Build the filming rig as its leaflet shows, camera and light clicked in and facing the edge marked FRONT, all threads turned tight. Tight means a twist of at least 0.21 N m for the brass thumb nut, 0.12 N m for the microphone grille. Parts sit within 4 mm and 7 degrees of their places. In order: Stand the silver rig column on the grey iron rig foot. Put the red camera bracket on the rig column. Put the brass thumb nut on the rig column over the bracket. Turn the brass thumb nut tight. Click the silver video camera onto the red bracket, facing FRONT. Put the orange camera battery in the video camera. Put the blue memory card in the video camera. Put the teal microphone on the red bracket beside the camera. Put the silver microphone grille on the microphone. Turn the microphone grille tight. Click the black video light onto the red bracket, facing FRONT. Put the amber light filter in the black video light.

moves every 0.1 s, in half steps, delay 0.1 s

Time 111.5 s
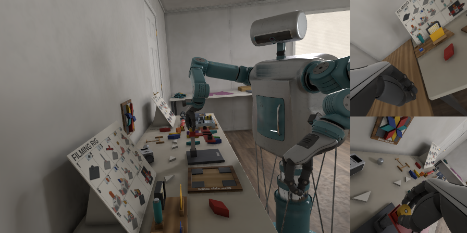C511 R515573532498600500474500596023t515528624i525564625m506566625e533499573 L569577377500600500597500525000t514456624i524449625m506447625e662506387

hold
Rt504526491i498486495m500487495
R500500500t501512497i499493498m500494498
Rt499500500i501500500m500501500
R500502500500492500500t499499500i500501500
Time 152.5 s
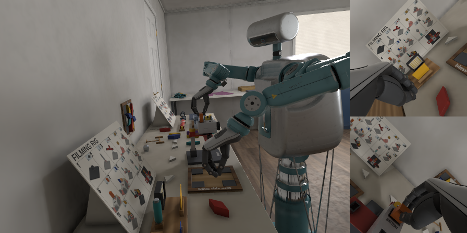C511 R528556532497600499400497500011t514534624i522560625m505560625e554503606 L526577408500600500600500492000t514456624i524449625m506447625e616506387

R503522503501500499500
R500526503
hold
R501522501t505530487
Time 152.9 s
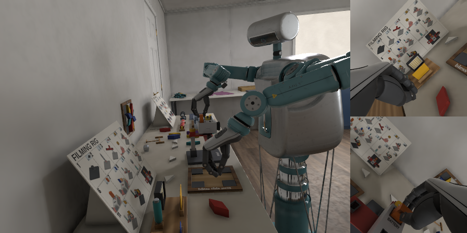C511 R528557532497600499400497500011t514534624i522559625m505559625e554505606 L526576408500600500600500492000t514456624i524449625m506447625e616506387

hold
hold
R500526503
R500534503
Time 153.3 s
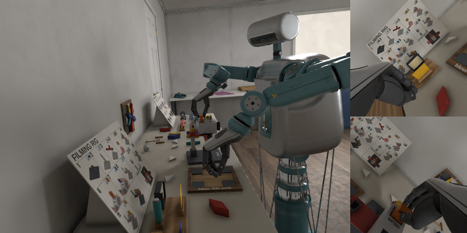C511 R528558532497600499400497500011t514534624i522559625m505559625e554505606 L526577408500600500600500492000t514456624i524449625m506447625e616506387

R500540503
R500544503e497514497
R500544503
R500542503
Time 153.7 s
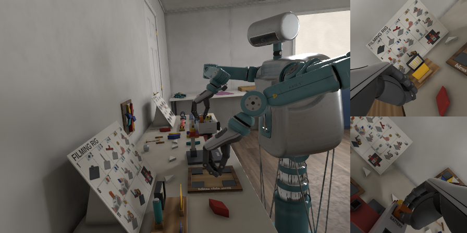C511 R528561532497600499400497500011t514534624i522559625m505559624e553506606 L526576408499600500600501492000t514456624i524449625m506447625e616506387

R499544504
R499542504
R499538504
R499536504
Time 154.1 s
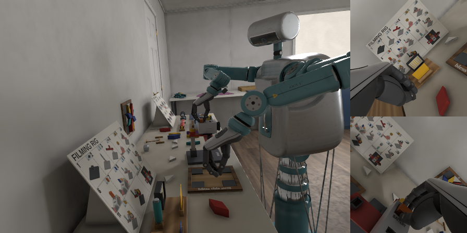C511 R528563532496600499400496500011t514534624i522559625m505559624e553507605 L526576408499600500600501492000t514456624i524449625m506447625e616506387

R499528504
R499518504
R499510504
R502504504
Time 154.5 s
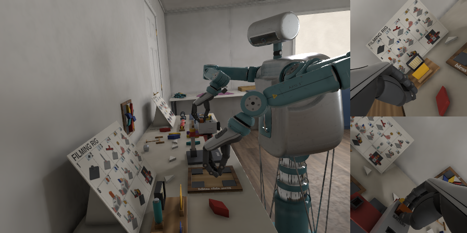C511 R528563532497600499400497500011t514533624i522559625m505559624e553507605 L526577408500600500600500492000t514456624i524449625m506447625e616506387

R502502504
hold
hold
R500502500t502516495i500492498m500492497
R499500499t500499500i500499500m500499500
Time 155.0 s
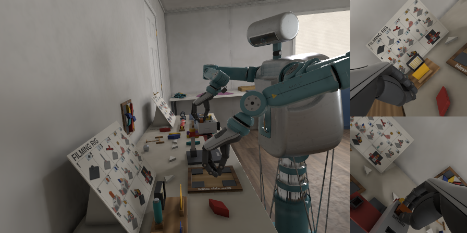C511 R528563532497600500400497500011t514534624i522559625m505559625e553507606 L526576408500600500600500492000t514456624i524449625m506447625e616506387

Ri500501500m500501500
R500498500t500499500i499502500m500502500
R501488501t500499500i499502500
R501476501t500498500i499502500m500502500
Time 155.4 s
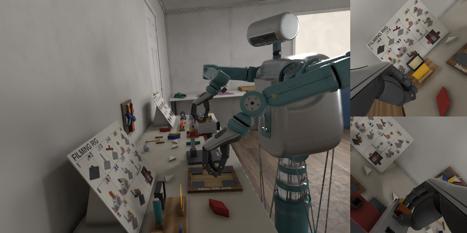C511 R528562532498600500400498500016t514531624i522562626m506562625e553507605 L526576408500600500600500492000t514456624i524449625m506447625e616506387

R500468500t500493500i500507500m500508500
R500470500i501507500
R500482500t501495500i502505500m501506500
hold
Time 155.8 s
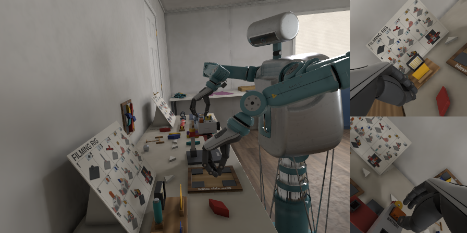C511 R528556532498600500400498500029t514525624i523568626m506569625e554504606 L526576408500600500600500492000t514456624i524449625m506447625e616506387

hold
hold
L483508489
L464518477500498500500t500501500i500498500m500498500
L443528465t500510501i500492501m500492501
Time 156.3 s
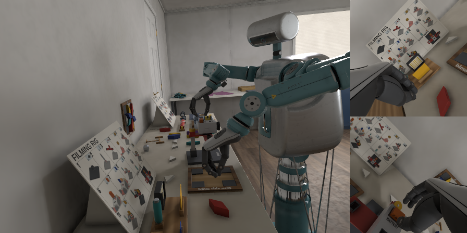C511 R528556532498600500400498500031t515524624i524569626m507570625e554504606 L524577407500600499600500492000t514456624i524449625m506447625e615506387

L428532454500498500500t501515500i500487500m500488500
L422538451t501513500i500488500
L424540452500496500500
L430544455
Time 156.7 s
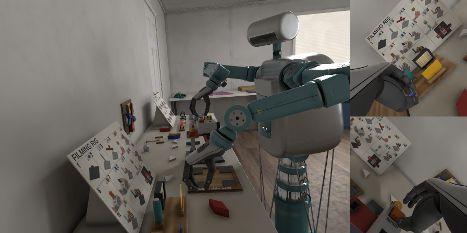C511 R528556532498600500400498500031t515524624i524569626m507570625e554504606 L510584399500600500600500494016t515469624i524438625m506436625e604517387

L437544459
L454546470499498501500
L473542482
L488526492
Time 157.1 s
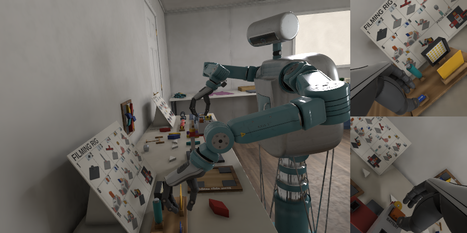C511 R528556532498600500400498500031t515524624i524569626m507570625e554504606 L497593390500600501600500496022t515471624i524435626m506435625e591529391

hold
L499500499
hold
hold
L499518501
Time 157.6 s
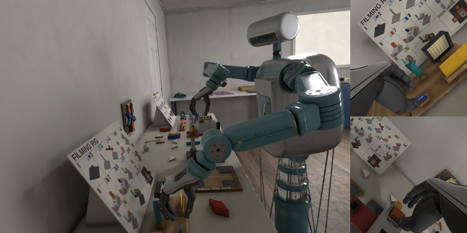C511 R528556532498600500400498500031t515524624i524569626m507570625e554504606 L496596389500600500600500496022t515471624i524435626m506435625e589531392

L499534501499498499500
L500538500
L500530500
L500516500
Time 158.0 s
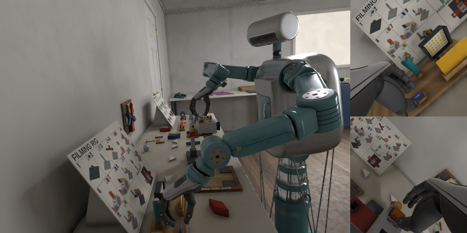C511 R528556532498600500400498500031t515524624i524569626m507570625e554504606 L495602389501600500600499497022t515471624i524435626m506435625e588534393

hold
L500500500
hold
Lt500498500i500503500m500502500
Lt500496500i500506500m500505500
hold
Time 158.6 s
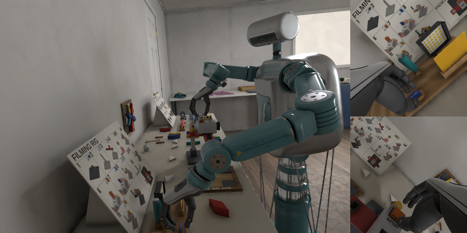C511 R528556532498600500400498500031t515524624i524569626m507570625e554504606 L495604389500600500600499497021t515471624i524435626m506435625e588535393

Lt500497500i500506500m500505500
Lt500497500i500506500m500505500
Li500506499m500505500
Lt500497500i499506499m500505500
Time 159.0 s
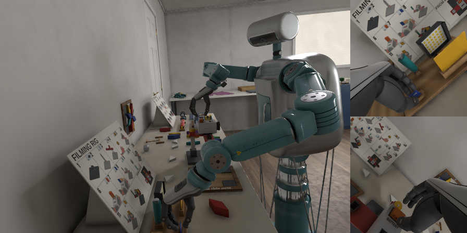C511 R528556532498600500400498500031t515524624i524569626m507570625e554504606 L495604389500600500600499497010t516467624i524443626m506441625e588535393

Lt500497500i499505500m500505500
Lt500497500m500505500
Lt499497500i500499500
R500500503 Lt499496501m500501500
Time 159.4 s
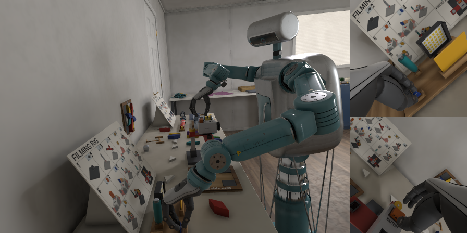C511 R528556532498600500400498500031t515524624i524569626m507570625e554504606 L495604389500600500600500497001t516464624i524448626m506447626e588535393

R505496521500506500500 L500494500t500496499i499505499m500503499
R510492545500514500500e513490532 L500484500t501490496i499508498m499506497
R514486572500522500500e524484548 L500476500t502486494i498510496m499508495
R516482590500526500500e533490564 L500470500
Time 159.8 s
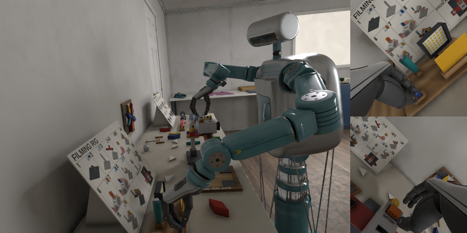C511 R529555536498600500400498505031t515524624i524569626m507570625e555503609 L495602389501600500600499497000t515462624i524449626m507449626e588534393

R518480600501530499500e540490571 L500450500t502483494m499507497
R521482603500532497500e546494571 L501430501t503483494
R521480603501530499500e551494571 L500408500i499504499
R519482604501530499500e557498571 L500396500
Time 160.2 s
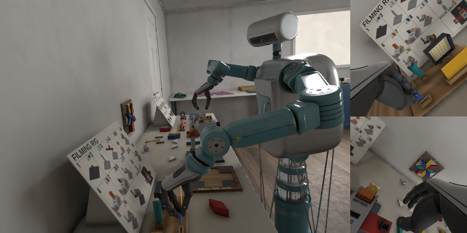C511 R533551557498600500403498526031t515524624i524569626m507570625e564501624 L495592390500600500600500497000t514463624i523453625m506450625e590530391

R518480603501532499500e564498566 L500388506e501480496
R519480601500532497500e567502563 L500390514t503483494i497507497e503478497
R519482601500530497500e571508559 L501398531500500500500e499478499
R518482597501528499500e569508552 L500402550e494478500
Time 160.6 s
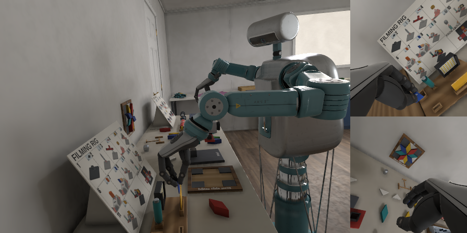C511 R537547579499600500412499547031t515524624i524569626m507570625e577501639 L496569391500600499600500497000t515462624i524451625m505450625e591525390

R516486579501524499500 L502424574e489488503
R511488558500518500500 L501444589e479500508
R505494530500510500500 L501468603e478506509
R502498510 L503484610
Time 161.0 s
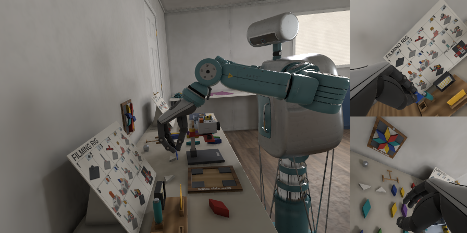C511 R541544596500600499422500562031t515524624i524569626m507570625e590503648 L496552405500600499600500497000t515462624i523450626m505450625e589522391

L501494612501500501500
L501500612
L506502613
L510502612
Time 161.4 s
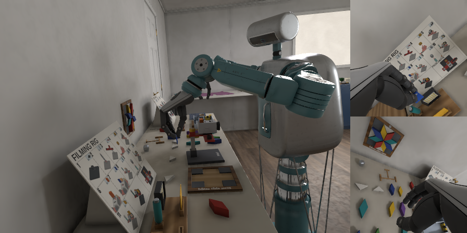C511 R541544598500600500423500563031t515524624i524569626m507570625e591503648 L496550429499600500600501497000t515462624i523450626m505450625e581524394

L513502611
L518500611e446508537
L522500610e444506541
L527500608e445508547
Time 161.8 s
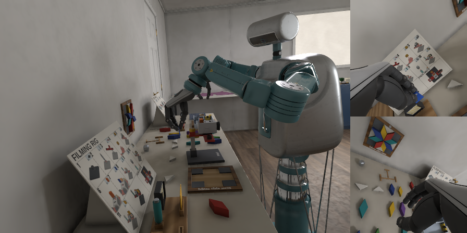C511 R541544598500600500423500563031t515524624i524569626m507570625e591503648 L499550453499600500600501497000t515462624i523450626m505450625e570527401

L532500608500500500500e443508554
L538500605
L542502604
L545500604
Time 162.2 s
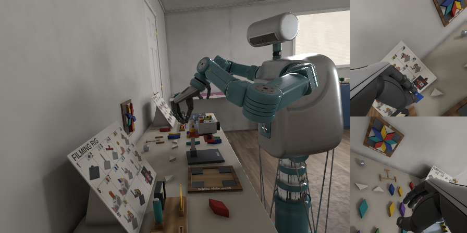C511 R541544598500600500423500563031t515524624i524569626m507570625e591503648 L506550476499600499600501497000t515462624i523450626m505450625e558529412

L550500601e451478569
L555500599500500500500e456450566
L556500595e461438570
L556500595501500501500e465434580
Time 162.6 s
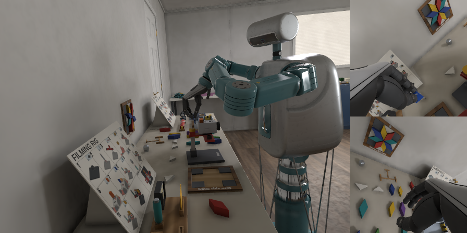C511 R541544598500600500423500563031t515524624i524569626m507570625e591503648 L517550498499600499600501497000t515462624i523450626m505450625e547524428

L557502593e472428587
L556504592500500500500e480428591
L553508586e489428592
L549516579e498438589
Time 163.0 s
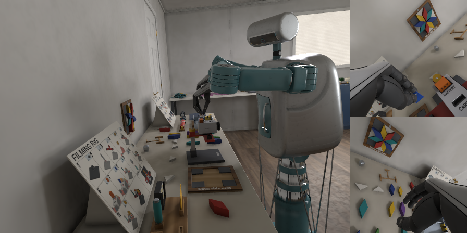C511 R541544598500600500422500563031t515524624i524569626m507570625e591503648 L529551518498600499600502498000t515462624i523450626m505450625e541509446

L537526560e500470572
L524530539e498500548
L512520520
hold
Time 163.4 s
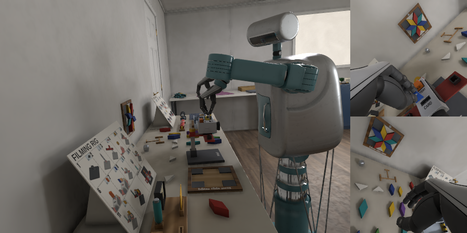C511 R541544598500600500422500563031t515524624i524569626m507570625e591503648 L538556531498600499600502498000t515462624i523450626m505450625e541502462

hold
hold
L500504497504500501500
L500506497507502501500
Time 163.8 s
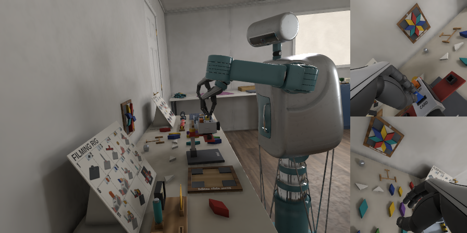C511 R541544598500600500422500563031t515524624i524569626m507570625e591503648 L538556532498600500600502498000t515462624i523450626m505450625e540502463

L500512497
L499514499503500500500
L500516500
L503514500
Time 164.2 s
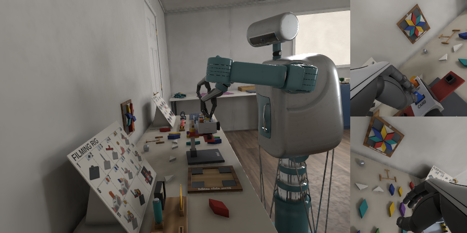C511 R541544598500600500422500563031t515524624i524569626m507570625e591503648 L538559532497600503600503497000t515462624i523450626m505450625e540504461

L503508500t502484494i498509496
hold
hold
L500510500
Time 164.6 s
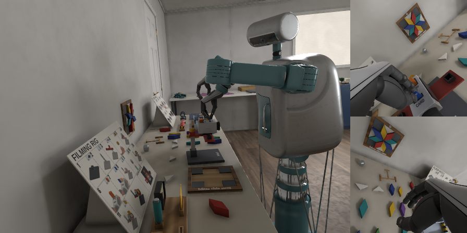C511 R541544598500600500422500563031t515524624i524569626m507570625e591503648 L538560532497600503600503497000t515462624i524450625m505450625e540506461

L500518500
L501518501
L501514501
L500508500
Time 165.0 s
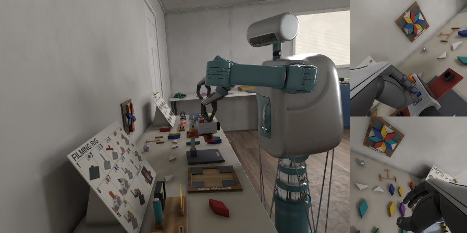C511 R541544598500600500422500563031t515524624i524569626m507570625e591503648 L538563532497600503600503497000t515462624i525450625m505450625e540507461

hold
L500506500
hold
Lt502488496i497507498m500505498
L500504500t501496499i499502499m500502499
L500502500t500501500i500499500m500499500
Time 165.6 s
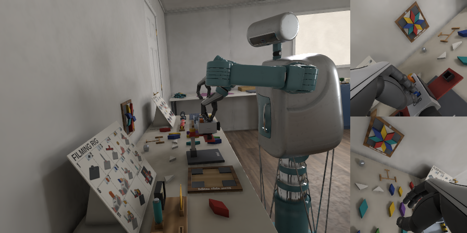C511 R541544598500600500422500563031t515524624i524569626m507570625e591503648 L538564532497600503600503497000t515462624i524450625m505450625e540507461

L500500500t500501500
Lt500502500i500498500m500498500
L500488500t500502500i500498500m500497500
L501476499t500506500i501492500m500492500
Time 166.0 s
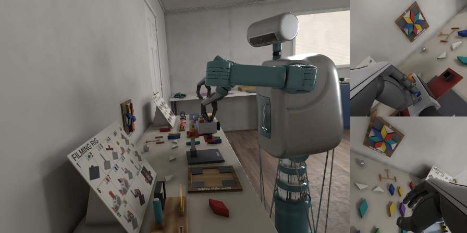C511 R541544598500600500422500563031t515524624i524569626m507570625e591503648 L538563532497600503600503497001t515464624i524448626m505449625e540507461

L500470497t500507500i500490500m500490500
L501472499t500504500
L500482500t501500500m501496500
L500494500t500498500
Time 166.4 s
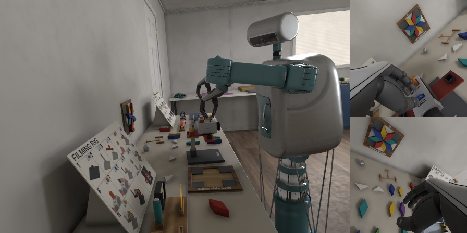C511 R541544598500600500422500563031t515524624i524569626m507570625e591503648 L538558532497600503600503497016t515470624i524439625m506439625e540505461

hold
hold
L490496479t500506500i500494500m500494500
L479490452t500511500i500489500m500489500e506492445
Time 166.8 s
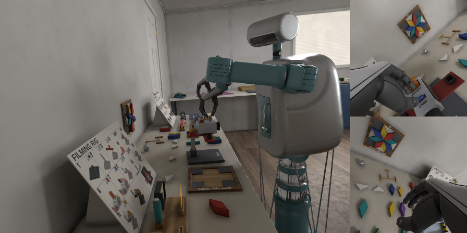C511 R541544598500600500422500563031t515524624i524569626m507570625e591503648 L538557531497600503600503497016t515469624i524438626m506438625e540504461

L469486426t500512500i500488500m500488500e514488416
L461484410
L457482401499500499500
L455484399
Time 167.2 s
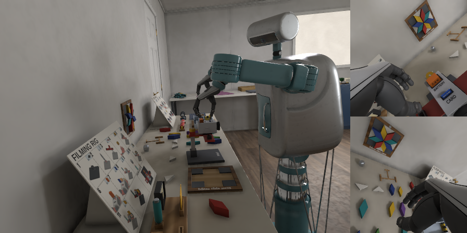C511 R541544598500600500422500563031t515524624i524569626m507570625e591503648 L531554515497600503600503497041t515481624i524425626m507425625e543503444

L455484399
L455486396e558506398
L455490396497500500500e561506409
L457492398e563512419
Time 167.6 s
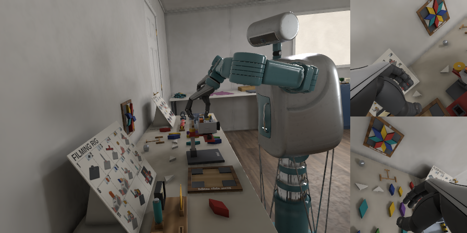C511 R541544598500600500422500563031t515524624i524569626m507570625e591503648 L521551493498600503600502497042t515481624i524425626m507425625e553504420

L455492399e563520428
L454494398e565518435
L455498396e562516446
L455500396499500499500e557516455
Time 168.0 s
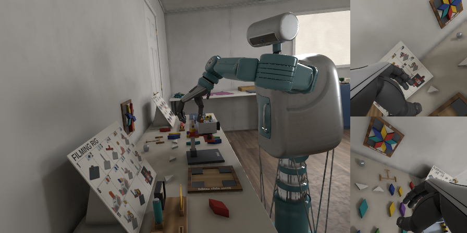C511 R541544598500600500422500563031t515524624i524569626m507570625e591503648 L511549471498600502600502497042t515481624i524425626m507425625e567508404

L455504399e549514466
L455510399
L455516399
L457524398
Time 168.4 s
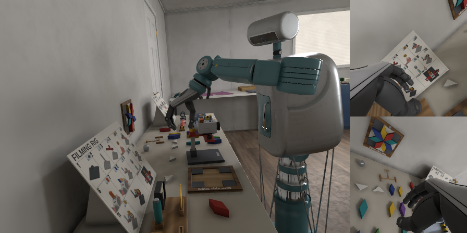C511 R541544598500600500422500563031t515524624i524569626m507570625e591502648 L502551449499600502600501497042t515481624i524425626m507425625e577511396

L457528401497502500500
L458534405
L460542406
L458550408
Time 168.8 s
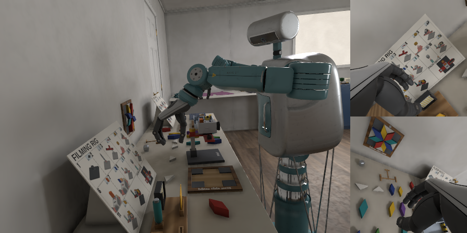C511 R541544598500600500422500563031t515524624i524569626m507570625e591502648 L492557428500600501600500496042t515481624i524425626m507425625e582514393

L460554409
L461556413
L463558417e475510512
L466560423497500500500
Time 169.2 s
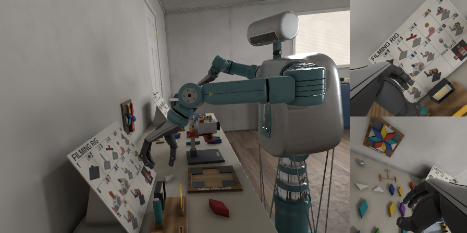C511 R541544598500600500422500563031t515524624i524569626m507570625e591502648 L485567411500600501600500496042t515481624i524425626m507425625e580518394

L476558447
L489554473
L497532492
L499510499
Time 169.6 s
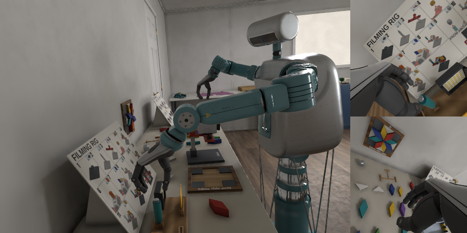C511 R541544598500600500422500563031t515524624i524569626m507570625e591503648 L479581399500600500600500496042t515481624i524425626m507425625e575521397

hold
L500500500
L500504500
L500520500
L500536500
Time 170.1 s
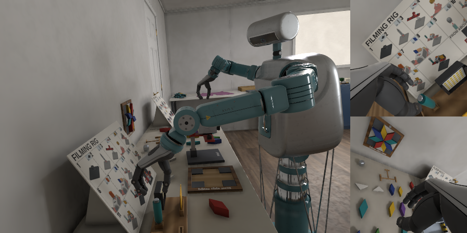C511 R541544598500600500422500563031t515524624i524569626m507570625e591503648 L479582399500600500600500496042t515481624i524425626m507425625e574521397

L500546500
L501548501
L501540501
L500530500
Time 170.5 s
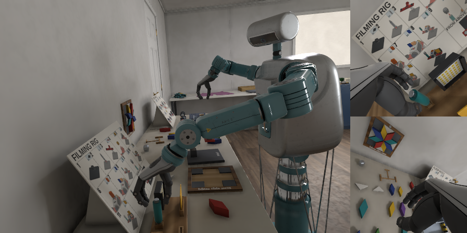C511 R541544598500600500422500563031t515524624i524569626m507570625e591503648 L480592399500600500600500496042t515481624i524425626m507425625e573525399

L500516500
hold
hold
Lt500496500i499503500m500502500
Lt500494500i499506500m500504500
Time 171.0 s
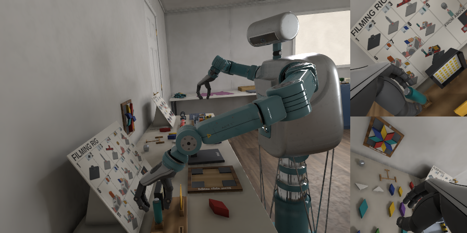C511 R541544598500600500422500563031t515524624i524569626m507570625e591503648 L479594399500600500600500496042t515481624i524425626m507425625e573526399

Li500506500m500504500
Lt500495500i500506500m500504500
Lt500496500i500506500m500504500
Lt500496500i500506500m500504500
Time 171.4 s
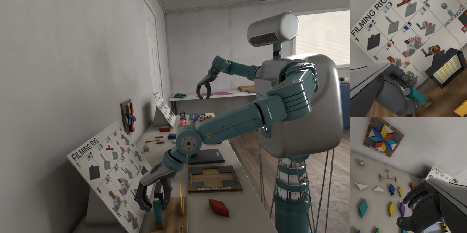C511 R541544598500600500422500563031t515524624i524569626m507570625e591503648 L479594399500600500600500496029t515475624i524432626m506430625e573526399

Lt500496500i500506500m500504500
Lt500496500i500506500m500504500
Lt500501500i500502500m500504501
Lm500504500
